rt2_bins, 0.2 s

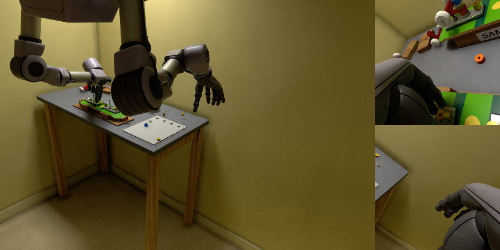R 306 -329 1006, 0 0 -100, 100 0 0, 96, tips 15 -12 123, 26 105 124, 5 106 125, -16 106 122, -40 102 103. L 317 327 849, -8 9 -99, -74 -67 0, 16, tips 15 -31 124, 22 -63 125, 5 -62 125, -11 -40 65, -27 -37 58. Base. Camera -499 -775 1348, 76 48 -43, 57 -82 8

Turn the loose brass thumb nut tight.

0 128 128 128 128 128 128 0 128 128 128 128 128 128 128 128 128 128 128 128 128 128 128 128 128 128 128 128 128 223 128 126 128 128 130 128 128 131 128 128 128 129 128 128 128 128 128 128
